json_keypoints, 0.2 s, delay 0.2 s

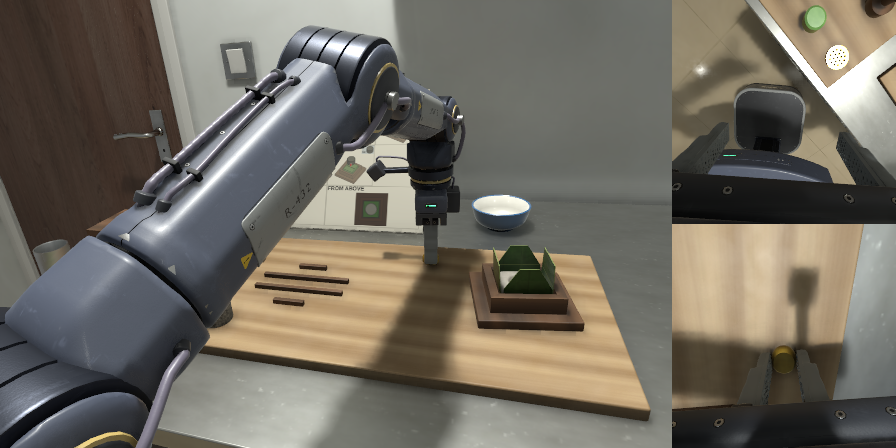R 394 -715 38, 0 0 -100, 81 -59 0, 25. L 370 -73 251, 0 0 -100, 0 -100 0, 110. Base. Camera -170 -294 403, 84 -37 -40, -44 -89 -9
{"right": {"points": [393.6, -715.5, 158.4, 375.9, -702.0, 38.3, 412.2, -728.6, 38.4]}, "left": {"points": [370.4, -73.4, 370.8, 370.1, -138.2, 250.7, 370.3, -8.2, 250.9]}, "base": [0.0, 0.0, 0.000]}

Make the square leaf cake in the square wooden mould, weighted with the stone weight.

{"right": {"points": [391.2, -716.9, 191.9, 374.6, -704.4, 71.9, 407.5, -728.4, 71.8]}, "left": {"points": [370.1, -73.2, 370.9, 370.0, -138.1, 250.8, 370.1, -8.1, 250.9]}}
